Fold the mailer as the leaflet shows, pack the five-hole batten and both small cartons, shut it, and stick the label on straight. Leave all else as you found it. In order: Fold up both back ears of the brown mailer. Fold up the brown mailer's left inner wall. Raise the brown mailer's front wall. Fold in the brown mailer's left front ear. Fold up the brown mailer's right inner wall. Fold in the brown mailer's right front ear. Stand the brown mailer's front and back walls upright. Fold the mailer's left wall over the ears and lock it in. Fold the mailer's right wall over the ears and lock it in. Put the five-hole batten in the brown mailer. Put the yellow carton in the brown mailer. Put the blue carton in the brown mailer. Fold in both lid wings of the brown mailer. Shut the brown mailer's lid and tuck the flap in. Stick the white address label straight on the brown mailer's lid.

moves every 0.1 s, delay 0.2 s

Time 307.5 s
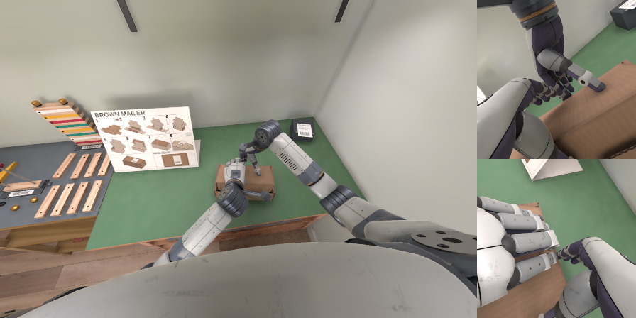C554 R512651347511592463440535572096t516485622i520599626m504606625r488607621l472604602e578617291 L500647333502594534496534406096t516511622i521395624m504393626r488393622l472396602e438634241 E491554

Ri502496501
R502502499t497510502 L499500500
R503503499501499502500 L500499499502500500500
R504504499502499503500 L500497497
R505505498504500504500t497506501 L500495493503501500500
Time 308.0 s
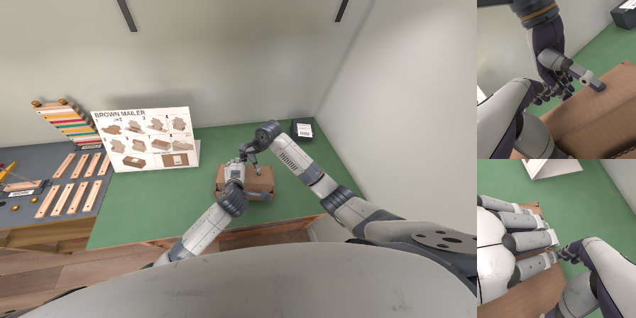C554 R512651346511592463440535572096t515488623i521601626m504606625r488607621l472604602e578617291 L500647333502594534496534406096t516512622i521395624m504393626r488393622l472396602e438634241 E491554

R505505497505501505500t497504500 L498493490503501500500
R504506497506501505500t498503500i500494501 L496493488
R503506497507501506500 L494491490
R503506497508501506500t499501500 L491489494499500500500t500501500e492500501
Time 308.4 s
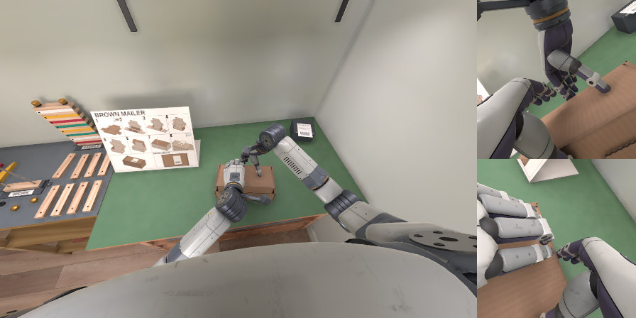C554 R513652346506594468439529574096t513491623i522600626m504606625r488607621l472604602e581618288 L500645330502593538496538407096t514510623i521395624m504393626r488393622l472396602e437634238 E491554

R503506497507501506500t500501500 L490489498497500500500t501503500e493499506
R502505498506500505500i500497501 L491490501t501503500
R501504499504500504500t501501501i499496501 L494493502497500501500t501502500
Rt501502501i499497501
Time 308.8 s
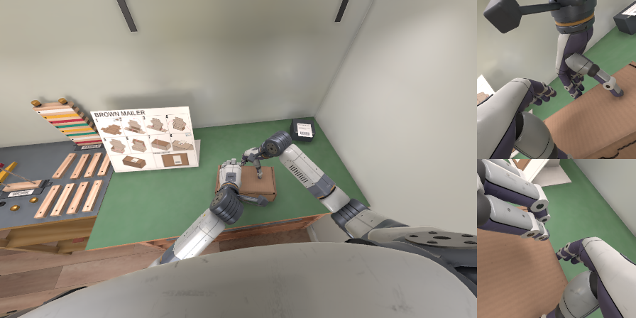C554 R514653345498597476439518577095t513491623i522597626m504606625r488607621l472604602e585620281 L496641328502593536496536407096t515511623i521395624m504393626r488393622l472396602e434634238 E491554

R501502500t502502501
Rt502502500i500499500
Ri500500499
Ri500501499
hold
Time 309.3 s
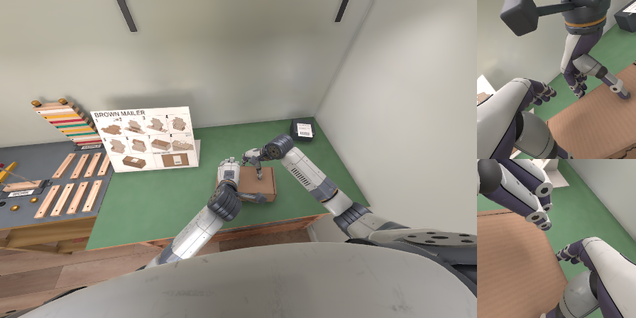C554 R514654345496598479439514578095t514490623i521595627m504606625r488607621l472604602e586621278 L495640329501594534496534406096t515512623i521395624m504393626r488393622l472396602e434634239 E491554

R500501500501500500500i500503500
Rt502501501i500508499
Ri500508498
hold
